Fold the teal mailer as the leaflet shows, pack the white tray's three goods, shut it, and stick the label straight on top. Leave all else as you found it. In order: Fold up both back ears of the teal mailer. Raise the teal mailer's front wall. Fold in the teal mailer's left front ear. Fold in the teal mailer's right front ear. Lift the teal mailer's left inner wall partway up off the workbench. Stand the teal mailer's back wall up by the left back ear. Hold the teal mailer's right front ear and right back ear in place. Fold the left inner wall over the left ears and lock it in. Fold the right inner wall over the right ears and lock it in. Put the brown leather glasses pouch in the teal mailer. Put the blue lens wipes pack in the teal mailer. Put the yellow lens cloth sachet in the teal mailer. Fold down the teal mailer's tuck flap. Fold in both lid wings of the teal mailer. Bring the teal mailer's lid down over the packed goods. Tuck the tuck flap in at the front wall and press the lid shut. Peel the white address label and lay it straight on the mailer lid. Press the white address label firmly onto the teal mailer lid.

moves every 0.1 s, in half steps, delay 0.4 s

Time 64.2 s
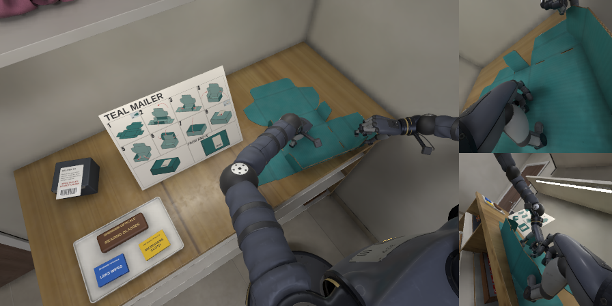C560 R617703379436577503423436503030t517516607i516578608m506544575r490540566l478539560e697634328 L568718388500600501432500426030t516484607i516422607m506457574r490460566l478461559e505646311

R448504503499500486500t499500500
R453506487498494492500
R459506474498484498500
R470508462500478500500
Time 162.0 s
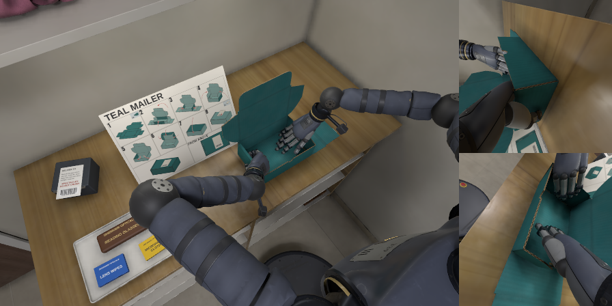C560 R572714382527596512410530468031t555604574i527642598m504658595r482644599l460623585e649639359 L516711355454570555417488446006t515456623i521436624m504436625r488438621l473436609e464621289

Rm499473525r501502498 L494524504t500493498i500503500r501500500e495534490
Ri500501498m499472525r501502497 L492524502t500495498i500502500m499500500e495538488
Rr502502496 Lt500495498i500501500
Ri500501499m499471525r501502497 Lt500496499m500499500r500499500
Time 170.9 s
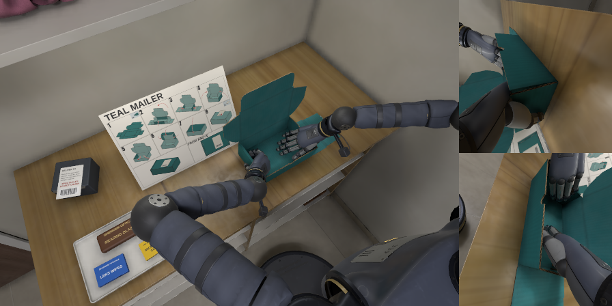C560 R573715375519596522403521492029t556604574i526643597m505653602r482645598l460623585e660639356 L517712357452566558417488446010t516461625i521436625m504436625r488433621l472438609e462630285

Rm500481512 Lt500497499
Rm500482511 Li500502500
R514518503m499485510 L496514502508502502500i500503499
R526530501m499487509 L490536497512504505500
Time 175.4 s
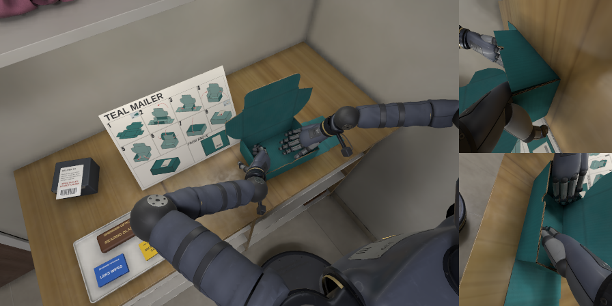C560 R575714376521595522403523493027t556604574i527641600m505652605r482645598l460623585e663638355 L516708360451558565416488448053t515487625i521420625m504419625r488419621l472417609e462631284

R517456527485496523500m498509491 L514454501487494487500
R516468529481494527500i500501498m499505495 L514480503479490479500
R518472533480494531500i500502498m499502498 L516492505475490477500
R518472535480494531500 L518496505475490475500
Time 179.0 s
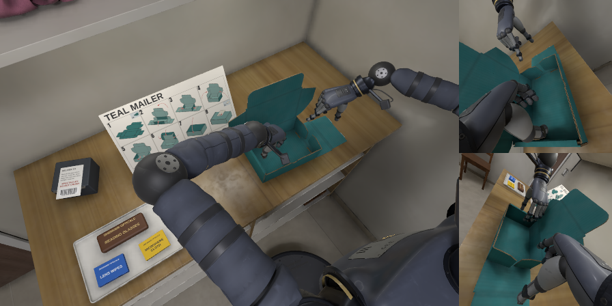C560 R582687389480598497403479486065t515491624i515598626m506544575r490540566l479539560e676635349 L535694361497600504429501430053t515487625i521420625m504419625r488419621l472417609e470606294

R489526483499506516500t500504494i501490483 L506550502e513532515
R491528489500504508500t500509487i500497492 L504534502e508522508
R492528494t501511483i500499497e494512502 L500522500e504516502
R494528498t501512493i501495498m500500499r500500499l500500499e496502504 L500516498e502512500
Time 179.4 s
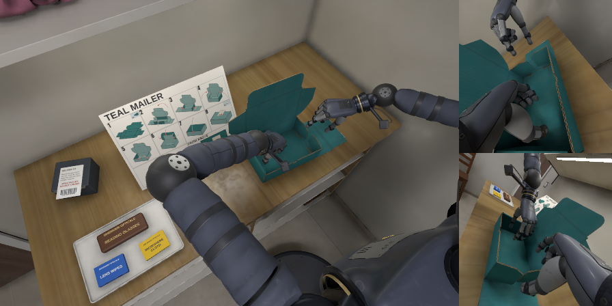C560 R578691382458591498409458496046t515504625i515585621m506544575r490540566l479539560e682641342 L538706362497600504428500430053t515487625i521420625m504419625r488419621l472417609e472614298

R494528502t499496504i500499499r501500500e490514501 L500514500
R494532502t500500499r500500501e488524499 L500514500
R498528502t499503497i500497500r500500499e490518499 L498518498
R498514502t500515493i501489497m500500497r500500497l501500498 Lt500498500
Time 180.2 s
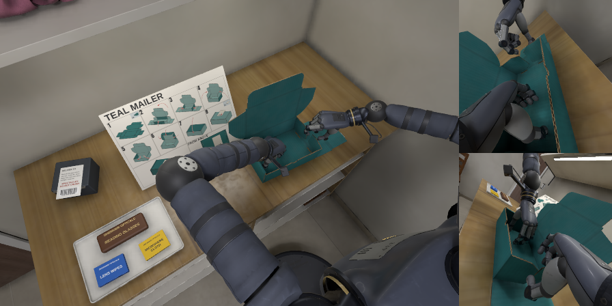C560 R575702380453588498412453498027t516517611i516575607m506544574r490540566l478539559e680648341 L539714362497600504428501430054t514489624i521420625m504419625r488419621l472417609e475620300

R480500505
R472500504
R472500501 Lt501495500i500500501
R474500499
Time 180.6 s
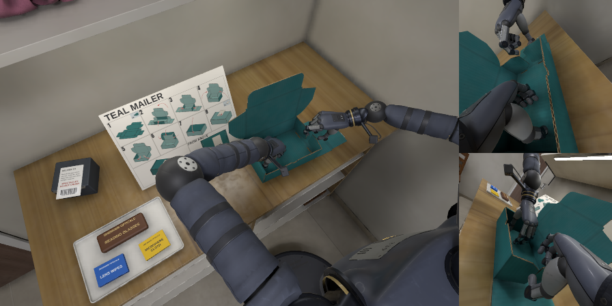C560 R575702380453588499412453498029t516517607i516577607m506544574r490540566l479539559e680648341 L539714362497600504428501430054t514488624i521420625m504419625r488419621l472417609e475620300

R476500497
R478502495 Lt502495500
R482502493 Lt502494500
R492500498
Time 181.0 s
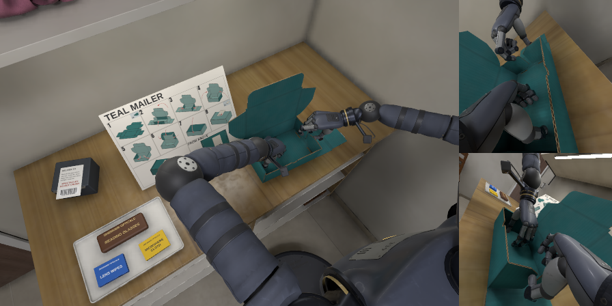C560 R569702380453588499412453498029t515516607i516578607m506544574r490540566l479539560e677649342 L539714362497600504428501430054t515488624i521420625m504419625r488419621l472417609e475620300

R512498509
R535496522500498500500
R560496535500498498500e523486491 Lt502493501
R572498544500496494500e522478493 L498518500
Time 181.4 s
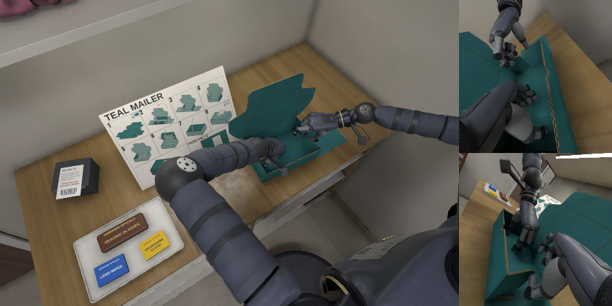C560 R565702378453588499412453498029t515516607i516578607m506544574r490540566l479539560e675650344 L539713362498600505428501430054t515488624i521420626m504419625r488419621l472417609e475620300

R575506550501496486500
R571514550501496478500 Lt502493500i500500499
R569520550501496474500
R563524549501496474500
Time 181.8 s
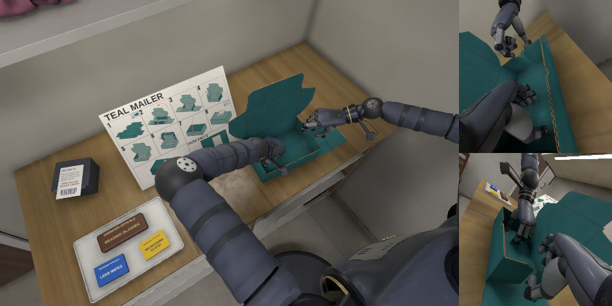C560 R575701383454589499411454497029t515516607i516578607m506544574r490540566l479539560e678649342 L539713362497600504428501430053t515488625i521420626m504419625r488419621l472417609e475620300

R556532543499498476500
R548538537499498478500 Lt503493499
R542542530501498478500e485494513
R529536524503500484500
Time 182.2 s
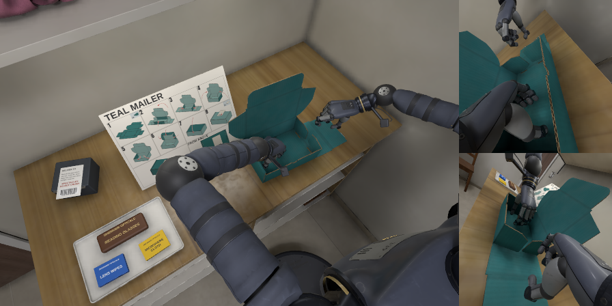C560 R591704393469595499405469493029t515516607i516578607m506544574r490540566l479539560e679644343 L539713362496600504428500430053t515487625i521419625m504419625r488419621l472417609e475619300

R513520513
R504506504500500498500 Li500501501
R500502502 Lt503492500
hold
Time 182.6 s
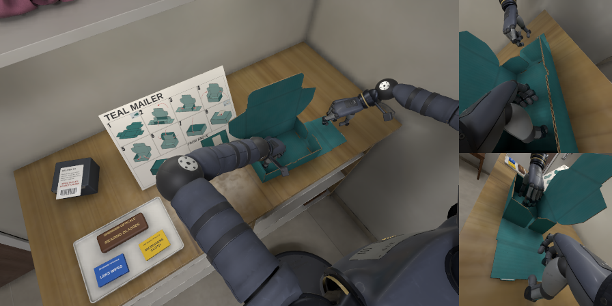C560 R602712400484599499402484492029t515516607i516578607m506544574r490540566l479539560e676644346 L539714362496600504428500430053t515487624i521419625m504419625r488419621l472417609e475619300

hold
hold
R498504506
hold
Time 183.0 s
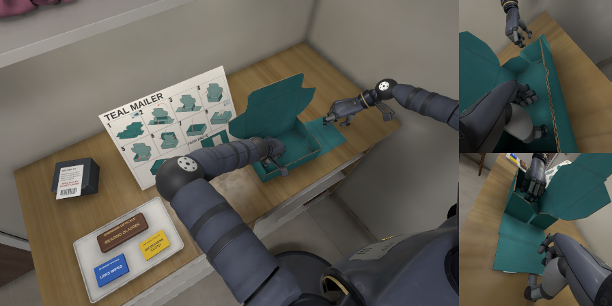C560 R603714401486599499401486492029t515516607i516578607m506544574r490540566l479539560e676644346 L539714362497600504428501430052t515486624i521420625m504419625r488419621l472417609e475619300

Lt502494500
hold
hold
R500514502
R500524502
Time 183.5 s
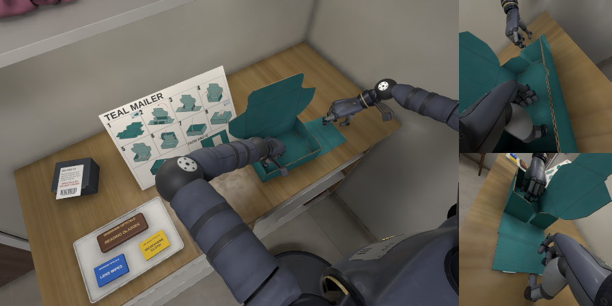C560 R603714401486599499401486492029t515516607i516578607m506544574r490540566l479539560e675644346 L539713362497600504428501430052t515486624i521420626m504419625r488419621l472417609e475620300

R498524502
R496518502
R492510500
R488506495
R484506495 Lt502495500
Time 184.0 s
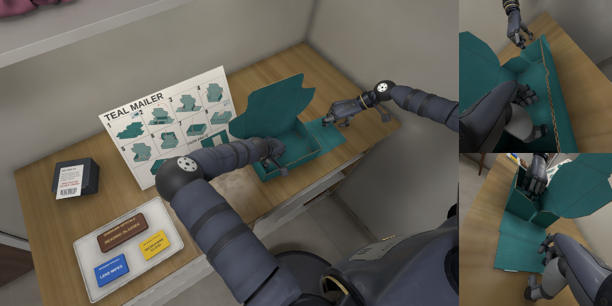C560 R603716401486599499401486492029t515516607i516578607m506544574r490540566l479539560e674645346 L539713362497600504428501430052t515486624i521420626m504419625r488419621l472417609e475620300

R486506495t501499500
R490498495498500508500
R492488498497500516500
R492480498497500520500
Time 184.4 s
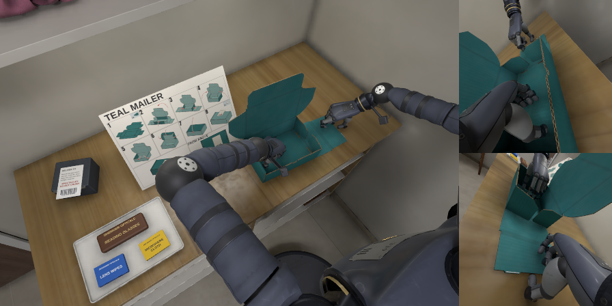C560 R601718401486599499401486492029t515516607i516578607m506544574r490540566l479539560e674646347 L539713362497600504428501430052t515486624i521420626m504419625r488419621l472417609e475620300

R492474498497500524500t503502499 Lt501494500i499499500
R490472495497500524500
R486472495497500524500t503503498 Li500498500
R482470491497498520500t503504498e508500494 Lt502494500i500498500
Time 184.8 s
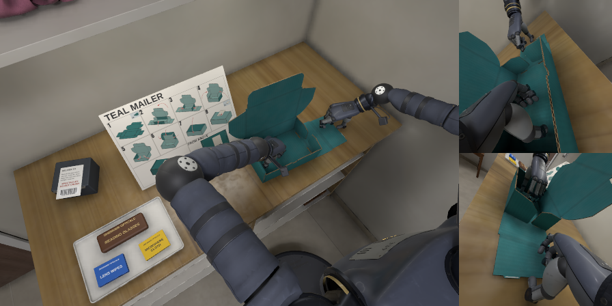C560 R600717400481598499402481493031t514514608i516578607m506544574r490540566l479539560e674647346 L539713362497600504428501430052t515487624i521421625m504419625r488419621l472417609e475620300

R478470491497498516500t503504498
R475472489497500512500
R473476487498500508500t503502499 Li501497500
R471480486498500506500
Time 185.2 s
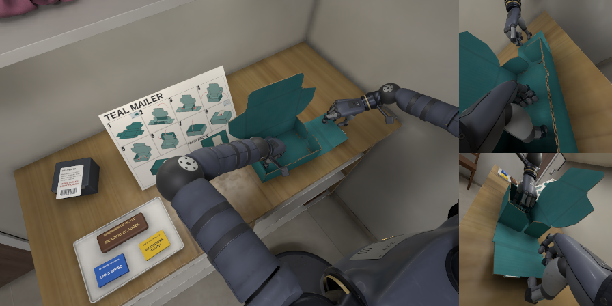C560 R599710400465594498407465493032t515514607i516578607m506544574r490540566l479539560e677648343 L539714362497600504428501430052t514487624i520421625m504419625r488419621l472417609e475620300

R475486489498500506500
R506506504
R537528520t502499500
R547540527500500504500t499498501
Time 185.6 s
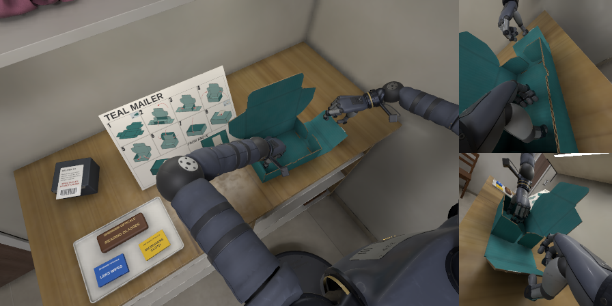C560 R596703398457590497410457493028t516518606i516578607m506544574r490540566l479539560e679647342 L539714362497600504428500430052t515487624i521420625m504419625r488419621l472417609e475620300

R541544522500500504500t498498501 Li500499501
R523532513 Li500499501
L498518500t502496500
R498502502500500500500
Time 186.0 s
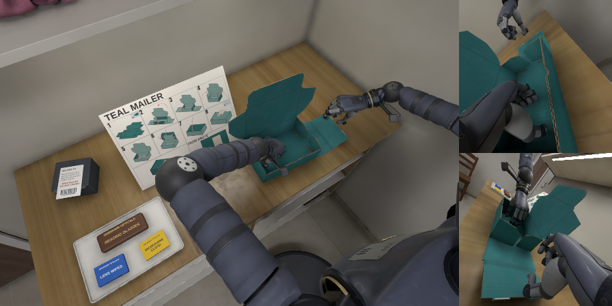C560 R597703399455589496411455493027t518518606i516578607m506544574r490540566l479539560e679648342 L539714362497600504428500430051t515485624i521419625m504419625r488419621l472417609e475619300

hold
R500506502 Lt501496500
R494520502500500502500
R486534499500500504500e480532495 Lt501496500
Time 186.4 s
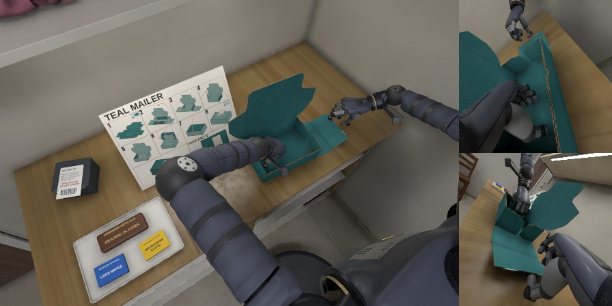C560 R603709401453588496412453493029t517516607i516578607m506544574r490540566l479539560e676651342 L539713362497600504428501430052t515486624i521420626m504419625r488419621l472417609e475620300

R469524488500500506500e485536489 Li500498500
R453508477498500508500
R449492477497500510500 Lt501496500
R453482479500500508500
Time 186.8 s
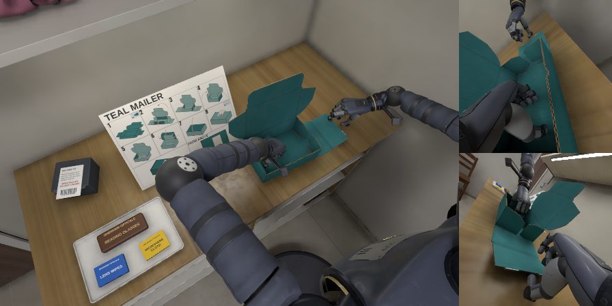C560 R602711401453588496412453493029t516516607i516578607m506544574r490540566l479539560e676652342 L539713362497600504428501430052t515486624i521420626m504419625r488419621l472417609e475620300

R463472484t499500500 Li500498500
R471468488500500498500
R474464491500500492500
R478460493501500488500 Li500497500
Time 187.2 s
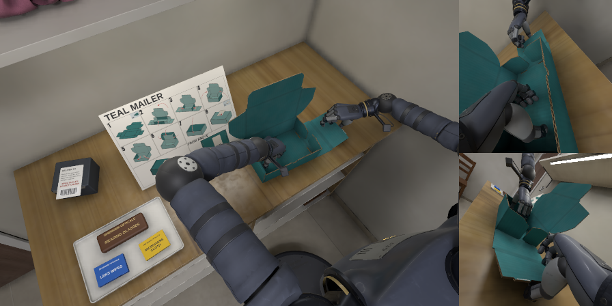C560 R594712397448585495415448493029t516516607i516578607m506544574r490540566l479539560e674658340 L539713362497600504428501430052t515486624i521420626m504419625r488419621l472417609e475619300

R478458495501500490500t501500499
R478458495500500492500e507468512
R476454493
R474450491498500502500t501501499
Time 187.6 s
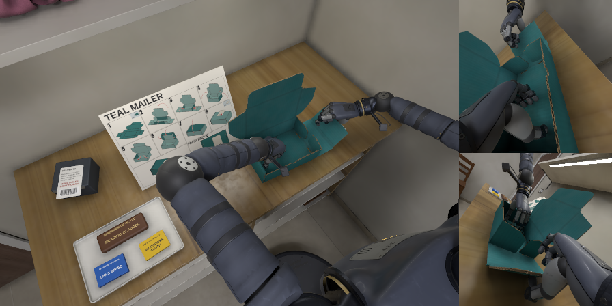C560 R588705394449586496414449493030t515516607i516578607m506544574r490540566l479539560e676655340 L539714362497600504428501430052t515487624i521420625m504419625r488419621l472417609e475619300

R465454484498500508500
R453460479499500512500
R441472475497500514500
R435482471497500514500 Lt502497500
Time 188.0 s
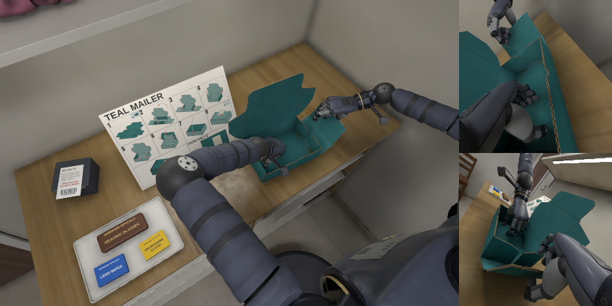C560 R583696392454589497411454493030t516516607i516578607m506544574r490540566l479539560e678649342 L539714362497600504428500430052t515487624i521420625m504419625r488419621l472417609e475619300

R432494468497502512500e480516507
R431504470498502508500t501503498e475512511 Li501497501
R437520473t503504498
R453528480 Lt502496500
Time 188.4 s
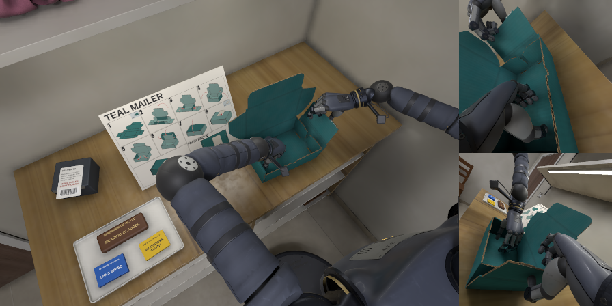C560 R574687387448585496415448493031t516515607i516578607m506544574r490541566l479539560e677649342 L539714362497600504428500430052t515486624i521420625m504419625r488419621l472417609e475619300

R500510502
R549490525 L498518498
R582484544t501499500
R593488551t501498500e537482484
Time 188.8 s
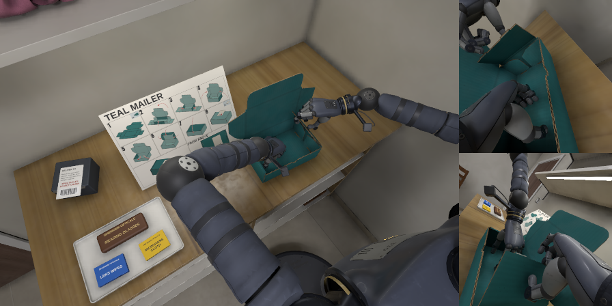C560 R560687380443582495418443493029t516517606i516578607m506544575r490540566l479539560e672652344 L539713362497600504428501430052t515487624i521420625m504419625r488419621l472417609e475620300

R595500551e533482486 Lt501497500
R595510551t499498501e525488487 Li500497500
R593514551e517494489
R584512547e510494495
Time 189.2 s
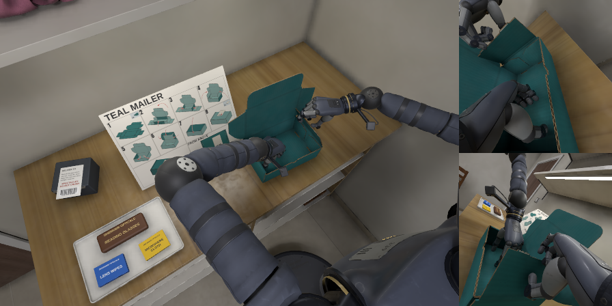C560 R567686384443582495418443493027t516518606i516578607m507544574r490540566l479539560e675652342 L539713362497600505428501430052t515486624i521419626m504419625r488419621l472417609e475620300

R551508529
hold
Li500498499
hold
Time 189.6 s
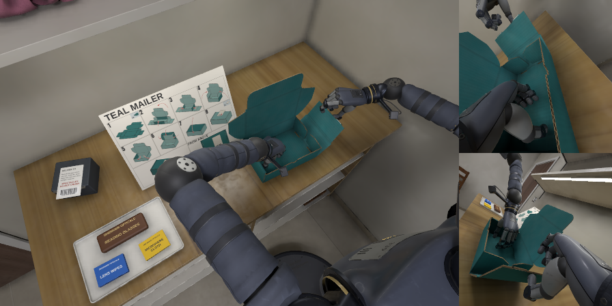C560 R588686394443582495418443494029t516516607i516578607m507544574r490540566l479539560e681649339 L539713362497600504428501430052t515486624i521419626m504419625r488419621l472417609e475620300

Lt500498501i500498500
Rt501498504i500503506m499500504r500500501 Li500500501
Rt502491512i500512514m499501520r500498512l500499504 Lt501498501i500501501
Rt501482516i502522516m498528544r498512541l501500525
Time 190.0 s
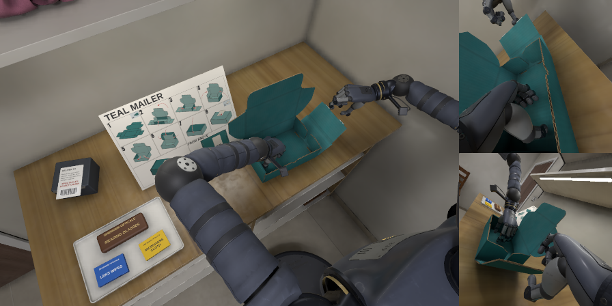C560 R595687397443582495418443494030t516516607i516578607m507544574r490540566l479539560e682649339 L539714362497600504428501430052t515486624i521419625m504419625r488419621l472417609e475620300

Rt497476512i504523510m498554546r497539554l497523546
Rt499482505i505514503m499554530r496565542l492558540
Rt499489500m500538509r499550518l492561520 Li501500500
Rt500496499i502501500m500518500r501527501l496544498
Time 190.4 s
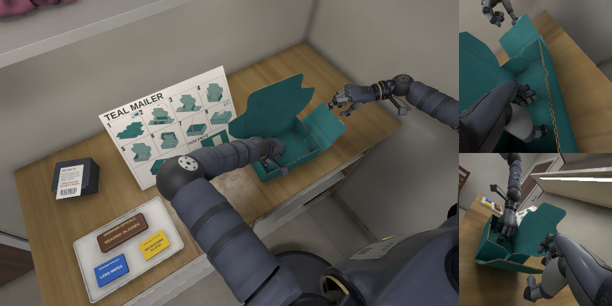C560 R595687397443582495418443494034t517513612i516582614m506543580r490539569l479539560e682649339 L539713362497600504428500430053t515487625i521419625m504419625r488419621l472417609e475619300

Rr501513498l500515495 Lt501497500
Rm500504499l500507496
Li500501500
R502502502t500508501i500496501m500496499r500497499l500496502
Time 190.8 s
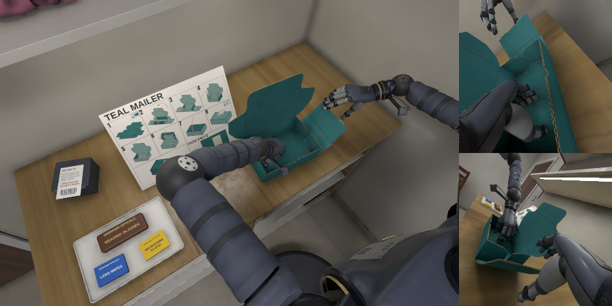C560 R595687397443582495418443494096t516490624i520604624m504598626r487594624l472586609e682649339 L539713362497600504428500430053t515487625i521419625m504419625r488419621l472417609e475619300

R508506502500500506500t500516501i500488501m500488500r500488499l500489505
R514508501499500510500t500516501i500488501m500488500l500489505
R518510499499500512500t500513500i500488500m500487500r500488500l500488503e503522484
R520510501499502514500t500513500i500489500m500488500r500487500l500488501e501528482 Lt501497499
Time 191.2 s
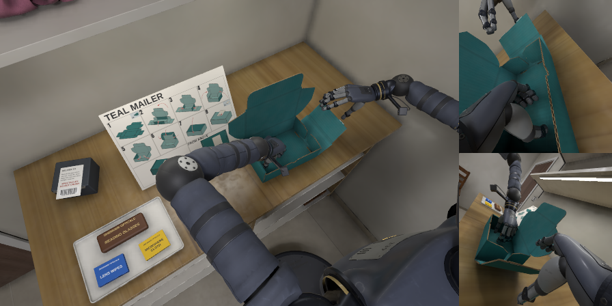C560 R595687397443582495418443494096t515488623i521606624m504606625r488607622l472602604e682649339 L539713362497600504428500430053t515487625i521419625m504419625r488419621l472417609e475619300

R518510501497502514500t500514500i500489500m500488500r500487500l500489500e501524484
R518508501499502512500t500514500i500489500m500488500r500488500l500490499e501520488
R518510499499500512500t500511500i500489500m500488500r500488500l500497500e499520488 Lt501497500
R520510501499500514500t500502500i500488500m500488500r500489500l500495500e497520488
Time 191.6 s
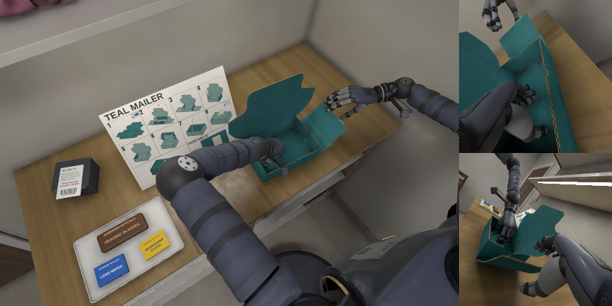C560 R597688397438578495422438494073t515505624i521592626m504593625r488594621l472589609e682651337 L539713362497600504428500430053t515487625i521419625m504419625r488419621l472417609e475619300

R518510501497500514500t500501500i500494500m500495500r500495500e495522488 Li500502500
R518510501497500512500t500502500i500495500m500496500r500496500e495520488
R516512501499500510500t500509499i500496499e493520490 Lt501496501
R512514501500500508500t500502500i500498500m500498500e492518492
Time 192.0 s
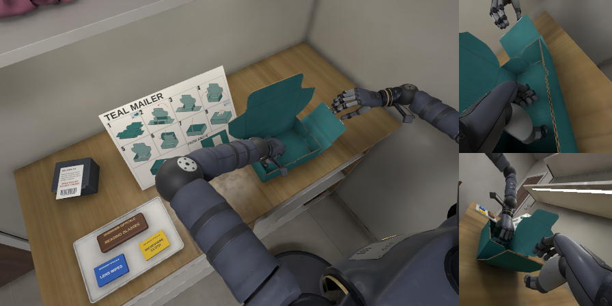C560 R601689397430572496428430495043t515521624i521578626m504578625r488578621l472576609e683656334 L539714362497600504428501430053t515487624i521419625m504419625r488419621l472417609e475620300

R510518503t500507498i500495499m500497499e490518495
R506520504498500502500t500497500i500501500m500499500e486518497
R506520504498500502500e486516497
R504520504500500502500e486516497
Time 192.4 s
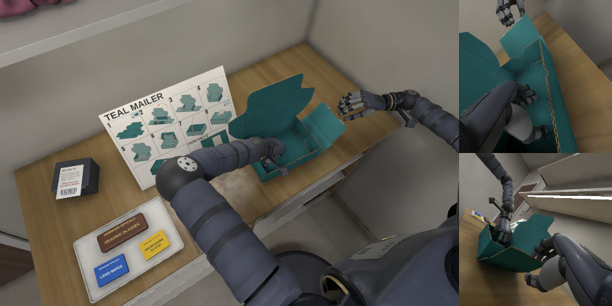C560 R605691396424565495436424496032t515524624i521570626m504571625r488571621l472573609e681660332 L539714362497600504428501430053t515487624i521420625m504419625r488419621l472417609e475620300

R498516502e488516497
R492514500e488514495
R486512497e490514495
R484510497e492514494 Li501502501
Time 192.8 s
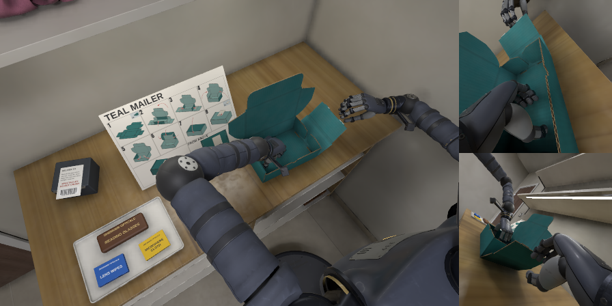C560 R607695396422563495438422496029t515526624i521569625m504569625r488571621l472573609e679664331 L539713362497600504428500430053t515487625i521420625m504419625r488419621l472417609e475619300

R482510497e492514494
R484508497e490512493
R482506493e492514492 Lt501496500
R476502491
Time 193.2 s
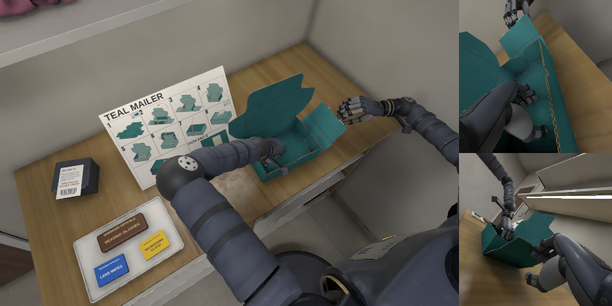C560 R606698396422562495438422496031t515524624i521570625m504570625r488571621l472573609e676667330 L539713362497600504428500430053t515487625i521420625m504419625r488419621l472417609e475619300

R463484486500490494500 Li500501500
R451466483501482486500
R443462483503478482500 Li500501499
R441468479503476480500
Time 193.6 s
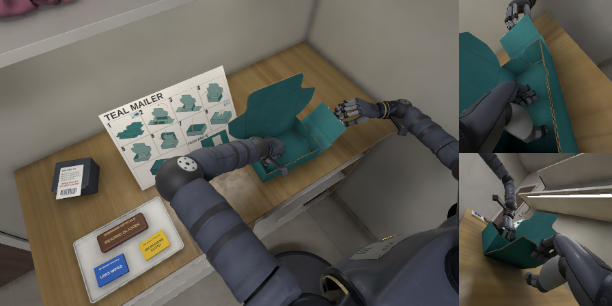C560 R602699395422562495438422496031t515524624i521570625m504570625r488571621l472573609e674670329 L539713362497600504429501430052t515487625i521420626m504419625r488419621l472417609e475620300

R437478477503476482500m500501500
R435486477503476482500 Lt501496500
R435494479505474482500
R437500481507472482500
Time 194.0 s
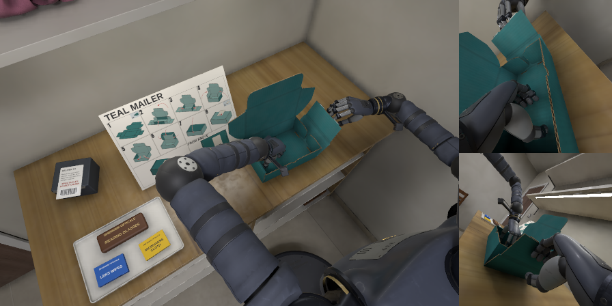C560 R593693390428569488432427488031t515524624i521570625m504569625r488570621l472573609e673668332 L539713362497600504429501430052t515487625i521420626m504419625r488419621l472417609e475620300

R451504483509482476500e470480530
R465504488514494471500
R474506491516500467500i500503501 Li500500501
R478510491516500467500
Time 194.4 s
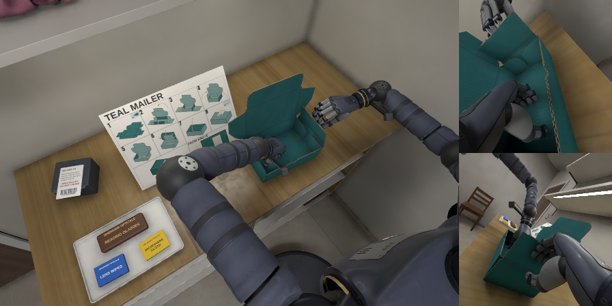C560 R580690384442578478427438472031t515524624i521569625m504570625r488570621l472573609e666666339 L539714362497600504428500430052t515487624i521420625m504419625r488419621l472417609e475619300

R482514493516500469500i500505501
R488520497514502471500 Lt502496499i500499500
R496524502509502478500i501505501
R502524504505500488500i501504501
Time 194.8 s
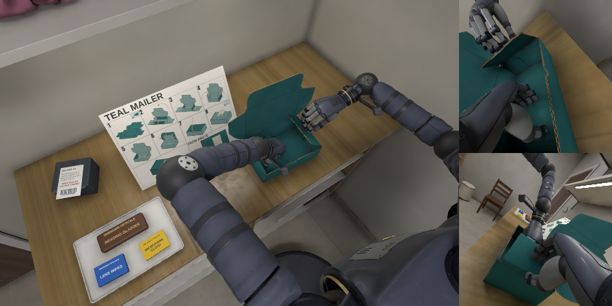C560 R573691381461590481418457461030t515524624i521567625m504570625r488570621l472573609e661661345 L539714362497600504428500430052t515487624i521421625m504419625r488419621l472417609e475619300

R502518504i500503501
Rm500499500
Ri500498500
Rt500503500i500496499 Lt502496501
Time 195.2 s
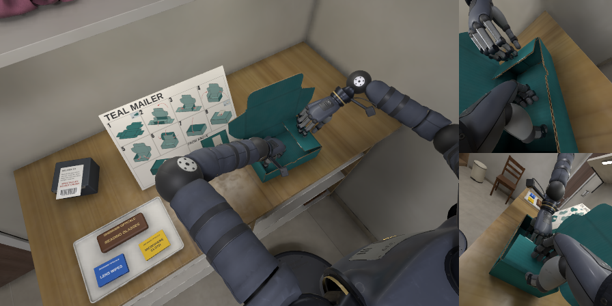C560 R571694380481598491411479459032t515524624i521570625m504570625r488570621l472573609e660658348 L539714362497600504428501430052t515486624i521420625m504419625r488419621l472417609e475620300

R502508504500500500500t500507499i500493499m500498500
R502520506504498502500t501510498i499493498r500495500l500495500 Li499499500
R499532510510496505500t500506499i500496499
R495540512512498507500i500496499r500495500l500495500
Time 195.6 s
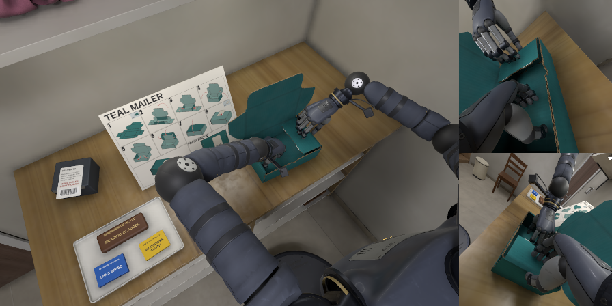C560 R571696380483598492411481458033t515524624i521572626m504571625r488570621l472573609e659658348 L539714362497600505428501430052t515487624i521420625m504419625r488419621l472417609e475620300

R493542514512500507500t500501500i500498500
R491544514514500505500i499500500 Lt503497501i500499501
R491546514514500503500t500499500
R491546514514500501500e498510494
